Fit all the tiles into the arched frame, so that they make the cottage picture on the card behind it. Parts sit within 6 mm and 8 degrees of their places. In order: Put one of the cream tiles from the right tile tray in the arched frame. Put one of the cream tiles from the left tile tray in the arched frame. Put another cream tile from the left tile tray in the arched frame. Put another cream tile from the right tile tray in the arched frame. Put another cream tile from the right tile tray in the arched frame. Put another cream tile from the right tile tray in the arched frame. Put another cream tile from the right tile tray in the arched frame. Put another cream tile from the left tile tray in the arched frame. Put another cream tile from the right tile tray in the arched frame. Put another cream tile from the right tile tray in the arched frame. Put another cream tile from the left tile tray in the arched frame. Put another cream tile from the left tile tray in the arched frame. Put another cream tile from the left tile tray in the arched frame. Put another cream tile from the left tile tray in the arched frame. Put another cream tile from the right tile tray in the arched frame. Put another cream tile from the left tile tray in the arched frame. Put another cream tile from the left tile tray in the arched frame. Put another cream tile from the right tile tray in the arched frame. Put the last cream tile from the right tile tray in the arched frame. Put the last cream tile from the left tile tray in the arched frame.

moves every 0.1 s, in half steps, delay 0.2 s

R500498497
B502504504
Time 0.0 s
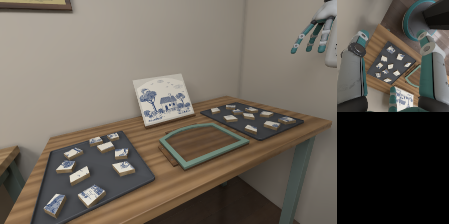C519 R649505409500600500401500487158t500410647i585472647m553573647r447573647l415472647e630380331

B505514514
B510527527
B514540539
B517549548
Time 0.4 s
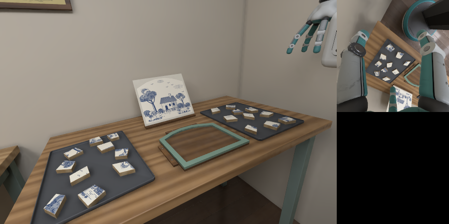C519 R643505410500600500401499485158t500410647i585472647m553573647r447573647l415472647e627380331

B519555554
B519556556
B518553553
B516547547
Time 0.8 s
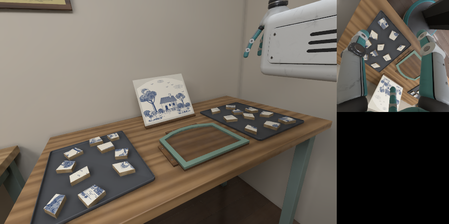C519 R599505416500600500405500470158t500410647i585472647m553573647r447573647l415472647e599380335

B513538539
B509526527
B504512513
hold
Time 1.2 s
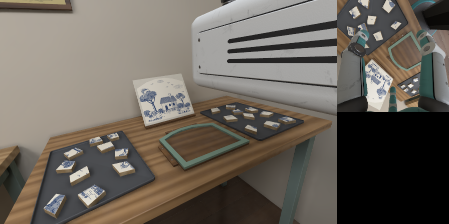C519 R561505415501600500410501457158t500410647i585472647m553573647r447573647l415472647e570380334

R508500501
hold
hold
hold
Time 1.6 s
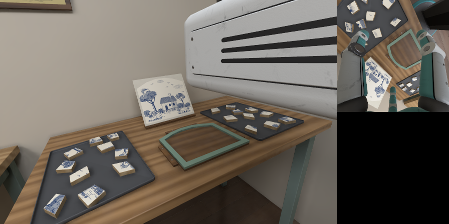C519 R560505415500600500410500456158t500410647i585472647m553573647r447573647l415472647e566380334

hold
hold
hold
Ri501500500l499500500
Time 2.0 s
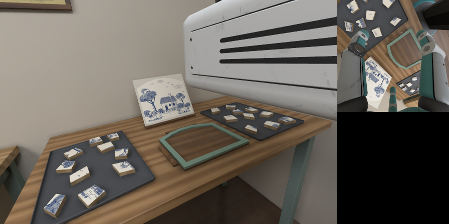C519 R558505415500600500410500456158t500410647i585472647m553573647r447573647l415472647e566380334

Ri506498497l494498497
Ri513496493l487496493
Ri517494490l483494490
Ri520494487l480494487
Ri515495489l485495489
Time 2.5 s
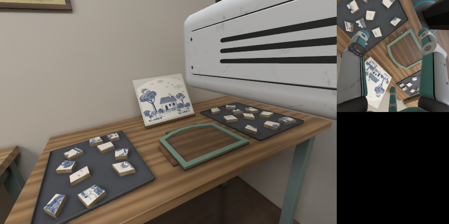C519 R559505415500600500410500456158t500410647i591470644m553573647r447573647l409470644e566380334

Ri509497492l491497492
hold
Ri503499497l497499497
R502500499
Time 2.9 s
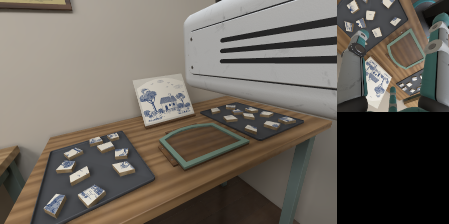C519 R559505415500600500410500456158t500410647i610464631m553573647r447573647l390464631e566380334

R502506499e500508500
R502518499e500520500
R500530497l497499497e500532500
R500538497e500538500
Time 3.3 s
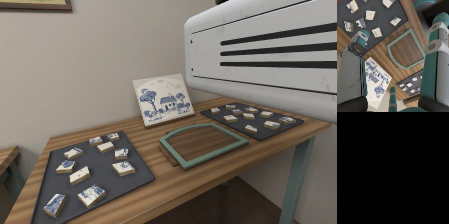C519 R559507415500600500410500456158t500410647i611464631m553573647r447573647l389464631e566381334

R503548497e501542504
R503546497e500542506
R502540499e500540503
R502538499e500540500
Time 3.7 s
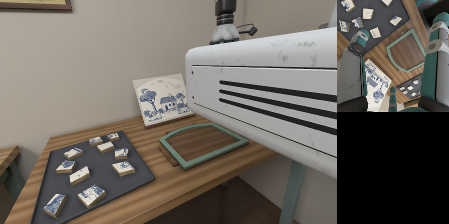C519 R559516415500600500410500456158t500410647i611464631m553573647r447573647l388464630e566389335

R502540499e500540500
R503540497e500540500
R503536497e500540497
R502536499e500540497
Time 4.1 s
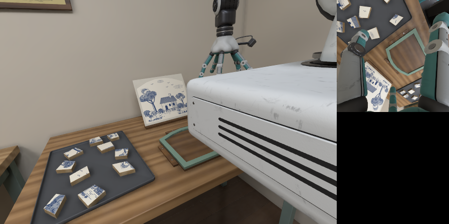C519 R559525415500600500410500456158t500410647i611464631m553573647r447573647l388464630e566398336

R500538497e500540500
R500540497e500540500
R502538499e500540500
R502538499e500540500
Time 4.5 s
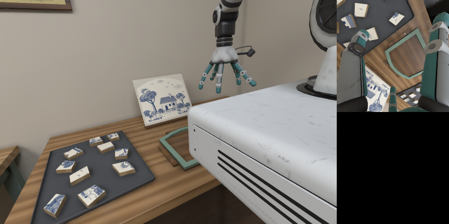C519 R559534415500600500410500456158t500410647i611464631m553573647r447573647l388464630e566407335

R502536499e500540500
R502536499e500540500
R502538499e500540500
R503534497e500538497
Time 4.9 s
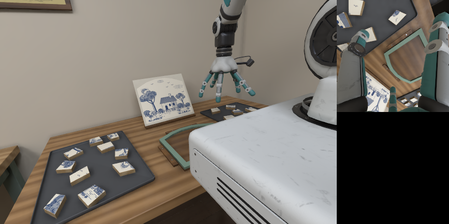C519 R558544415500600500410500456158t500410647i611464631m553573647r447573647l388464630e566418335

R503524497e501534492
R502510499e500520494
hold
hold
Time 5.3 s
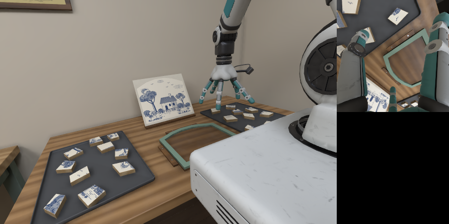C519 R559550415500600500410500456158t500410647i611464631m553573647r447573647l388464630e566424335

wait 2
Rl499500499
R504500502500502500500t500504500m498497500r502497500
R505502506500504500500t500507500m496494500r504494500
R510506515500510500500t500510500m494492500r506492500
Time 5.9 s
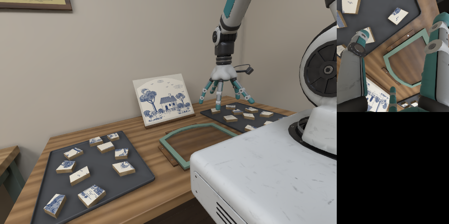C519 R559550415500600500410500456158t500410647i611464631m553573647r447573647l389464630e566425334

R515510524500514500500t500510500m494492500r506492500
R521512534500520500500t500508500m494492500r506492500
R526514543500524500500t500506500m494492500r506492500
R531518552500530500500t500505500m494491500r506491500
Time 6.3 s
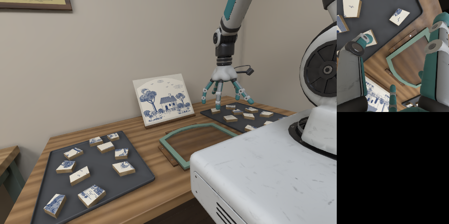C519 R560551418500600499407500463142t500421647i611464631m546564647r454564647l390464631e566426338

R534522558503534500500t500506500m494491500r506491500
R535522562503534500500t500507500i502500498m494491500r506491500
R535520562500534500500t500507500m493491500r507491500
R535522559500536500500t500508500m493491500r507491500
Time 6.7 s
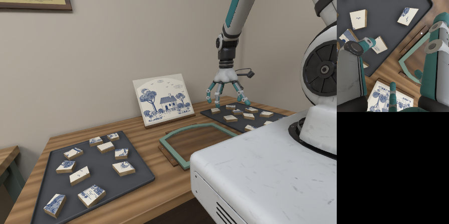C519 R567555430500600500401500484120t500429647i611464631m539554647r461554647l390464631e568431348

R535522559502536499500t500508500i502499498m493491500r507491500
R534520561502534499500t500508500m493491500r507491500
R535520562502534499500t500508500m493491500r507491500
R535522562503534500500t500509500m497495500r503495500
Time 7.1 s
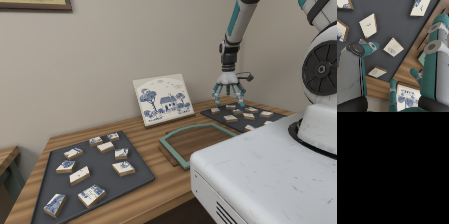C519 R574560444500600499401500511096t500439647i610465632m531543647r469543647l390464631e571440360

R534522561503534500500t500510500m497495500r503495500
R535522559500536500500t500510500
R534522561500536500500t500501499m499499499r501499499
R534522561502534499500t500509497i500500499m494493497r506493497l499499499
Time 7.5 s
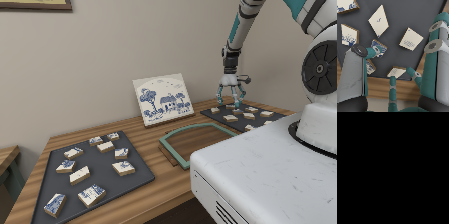C519 R582565458500600500407500537075t500450647i611464631m526535647r474535647l390464631e574451371

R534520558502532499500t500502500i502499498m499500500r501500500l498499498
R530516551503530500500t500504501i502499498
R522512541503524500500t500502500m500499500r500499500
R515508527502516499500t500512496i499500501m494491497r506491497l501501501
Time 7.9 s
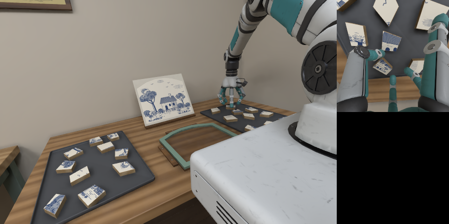C519 R589570472500600499420501560062t500458645i610464632m522530645r478530645l389464631e578465380

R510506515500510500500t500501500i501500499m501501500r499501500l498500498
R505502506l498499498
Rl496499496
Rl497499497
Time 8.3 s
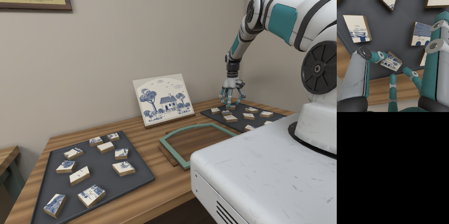C519 R593573479500600499429501571053t500465644i612464630m520527645r480527645l390465632e580475384

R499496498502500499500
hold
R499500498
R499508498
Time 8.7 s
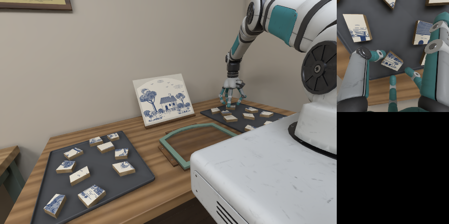C519 R593573479500600500430500571064t500460646i611464631m523533646r476533646l389464631e580475385

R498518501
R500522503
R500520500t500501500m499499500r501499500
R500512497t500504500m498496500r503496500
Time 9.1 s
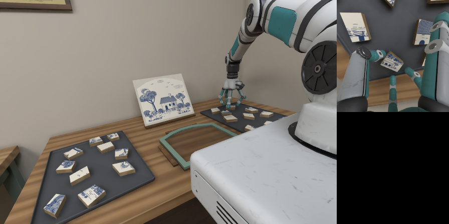C519 R593575480500600500430500571064t500460646i611464631m524533646r476533646l389464631e580477385

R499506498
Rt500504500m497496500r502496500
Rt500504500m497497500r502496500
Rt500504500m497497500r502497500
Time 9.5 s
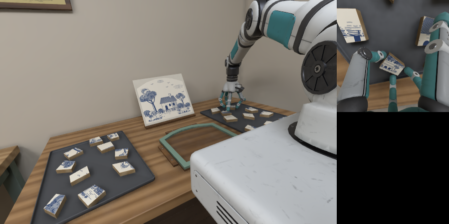C519 R593579480500600500430500571058t500463646i611464631m522530646r478530646l389464631e580479386

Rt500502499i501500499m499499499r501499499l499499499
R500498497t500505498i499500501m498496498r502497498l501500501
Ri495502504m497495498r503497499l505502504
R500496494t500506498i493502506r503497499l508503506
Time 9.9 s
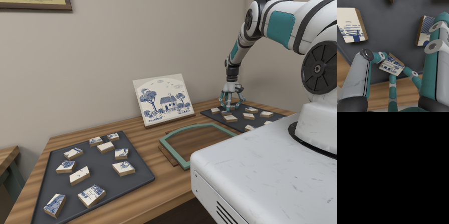C519 R593579480500600500430500571053t500466646i611464631m520528646r480527646l389464631e580479386

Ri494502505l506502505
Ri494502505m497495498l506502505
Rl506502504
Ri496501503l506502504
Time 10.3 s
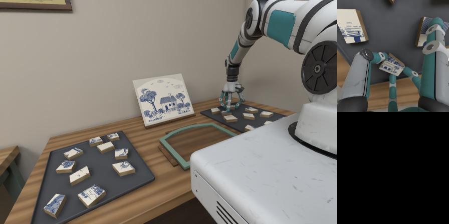C519 R593579480500600500430500571051t500467646i605466637m520528646r481526646l396466636e580478386

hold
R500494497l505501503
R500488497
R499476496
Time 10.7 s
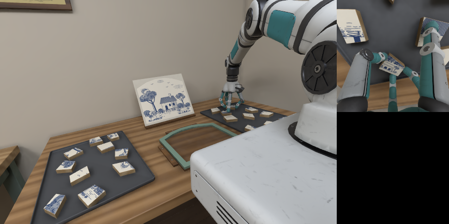C519 R593579480500600500430500571051t500467646i601467640m520528646r481526646l402468641e580478386

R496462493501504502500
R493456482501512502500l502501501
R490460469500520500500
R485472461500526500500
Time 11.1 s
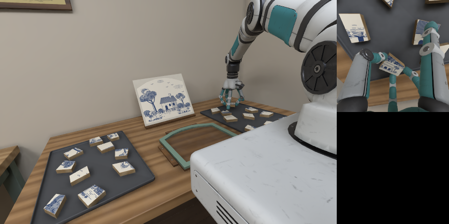C519 R593573479500600500431499573051t500467646i600468640m520528646r481526646l406469643e580475385

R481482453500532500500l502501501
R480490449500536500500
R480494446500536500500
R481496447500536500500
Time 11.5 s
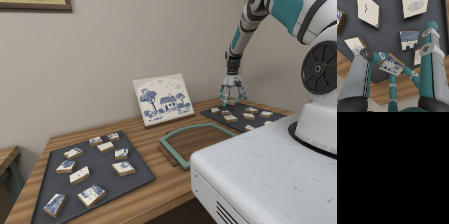C519 R589568470500600501449499586051t500467646i600468640m520528646r481526646l408470644e578463379

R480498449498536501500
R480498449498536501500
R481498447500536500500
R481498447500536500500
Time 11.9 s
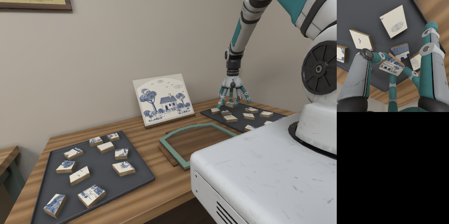C519 R585568459500600500475500597051t500467646i600468640m520528646r481526646l408470644e576453373

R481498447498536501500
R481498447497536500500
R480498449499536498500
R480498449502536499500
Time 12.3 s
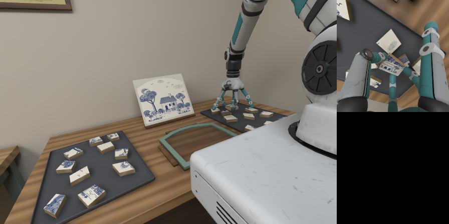C519 R581568448500600500502500600051t500467646i600468640m520528646r481526646l408470644e574446366

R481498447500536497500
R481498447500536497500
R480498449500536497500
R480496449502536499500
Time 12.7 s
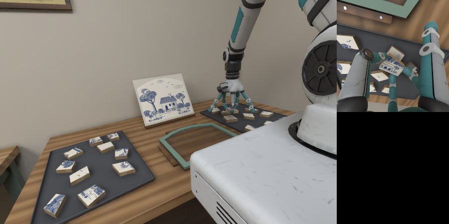C519 R577568436502600500530499595051t500467646i600468640m520528646r481526646l408470644e572439360

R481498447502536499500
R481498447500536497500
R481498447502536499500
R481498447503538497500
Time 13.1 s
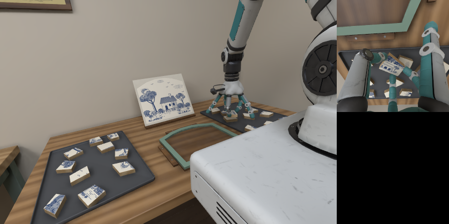C519 R572568425504600501555497583051t500467646i600468640m520528646r481526646l408470644e569434353

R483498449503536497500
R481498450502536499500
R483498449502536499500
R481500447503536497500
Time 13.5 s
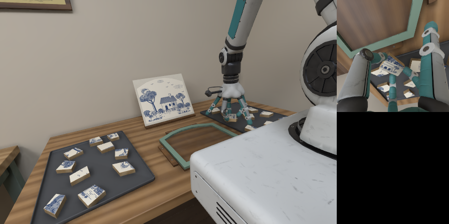C519 R568568414506600502576494565051t500467646i600468640m520528646r481526646l408470644e567430346

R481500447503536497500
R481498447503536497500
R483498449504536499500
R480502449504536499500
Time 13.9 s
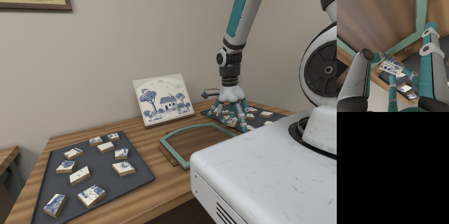C519 R564568403509600502591491541051t500467646i600468640m520528646r481526646l409470644e565427339

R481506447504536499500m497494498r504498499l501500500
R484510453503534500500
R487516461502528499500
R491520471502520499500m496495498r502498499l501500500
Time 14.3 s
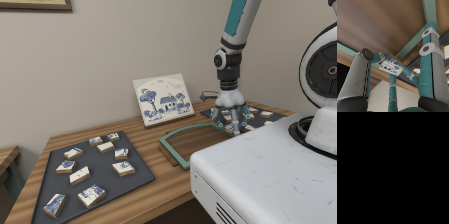C519 R560569392510599503598489515051t500467646i600468640m521527646r481526646l409471645e564424332

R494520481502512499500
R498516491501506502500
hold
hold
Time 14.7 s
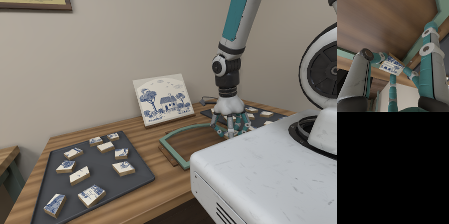C519 R558573386512599503599488501051t500467646i600468640m521527646r481526646l411471645e562424332

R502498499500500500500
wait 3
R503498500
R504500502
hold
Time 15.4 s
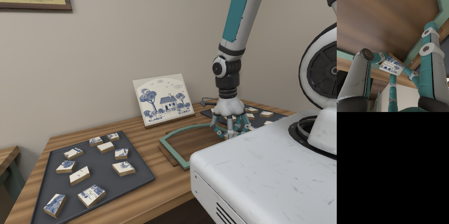C519 R557574386511599503599489500051t500467646i600468640m521528646r481526646l411471645e562424333

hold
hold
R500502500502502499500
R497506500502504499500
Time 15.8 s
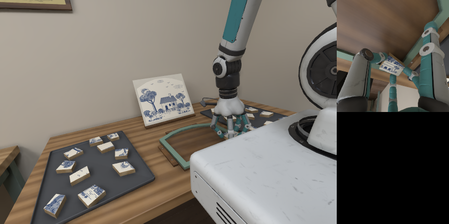C519 R558574386511599503599489500051t500467646i600468640m521528646r481526646l411471645e562425333

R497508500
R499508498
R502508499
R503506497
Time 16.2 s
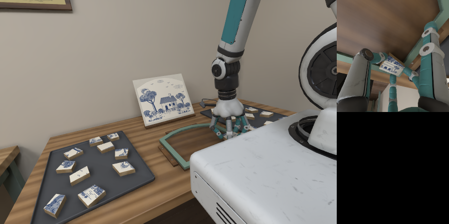C519 R557575387512599503599488499051t500467646i600468640m521528646r481526646l411471645e561425335

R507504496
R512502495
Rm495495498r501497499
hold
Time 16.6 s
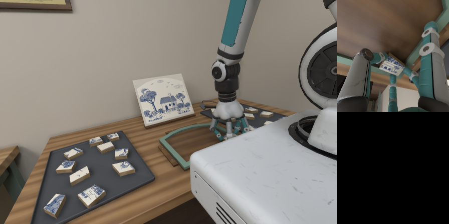C519 R558577386512599503599488499051t500467646i600468640m521528646r481526646l411471645e561426336

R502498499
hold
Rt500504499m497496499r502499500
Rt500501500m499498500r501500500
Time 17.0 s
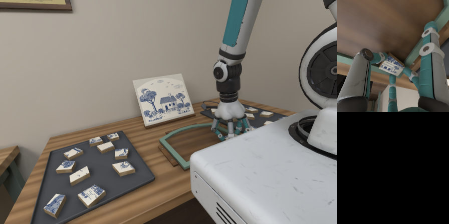C519 R559577386512599503599488499051t500467646i600468640m520528646r480526646l411471645e561426336

Rt500499500m501500500r500500499
Rr500500499
Rt500499500m500501500r499501500
Rm500501500
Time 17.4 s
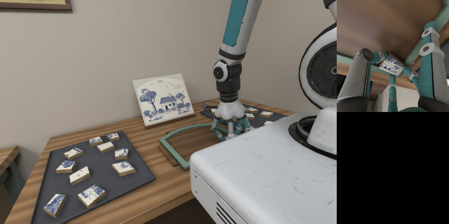C519 R559577386512599503599488499053t500465646i600468640m521529647r480526646l411471645e561426336

Rt500497500m502503500r498503501
Rr498503500
R502496499i502499499r498503500l497499499
R502492499t500498500i506498495r498503500l488496494
